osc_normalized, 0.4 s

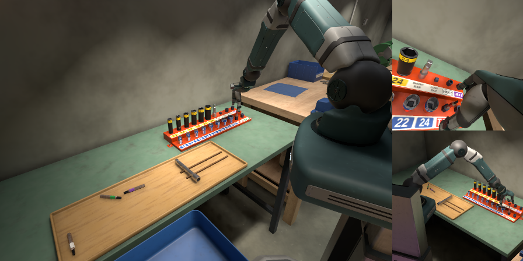R 486 -470 104, 3 2 -100, 62 -79 0, 55, tips 15 -1 124, 16 93 127, 6 43 74. Base. Camera 147 557 554, 44 -75 -49, -87 -49 -3

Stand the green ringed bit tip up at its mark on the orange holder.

[0.067, 0.373, 0.058, 0.011, 0.022, 0.133, -0.06, 0.001, 0.025, 0.004, 0.001, 0.001, 0.001, 0.000, 0.000, 0.000, 0.000, 0.000, 0.000]
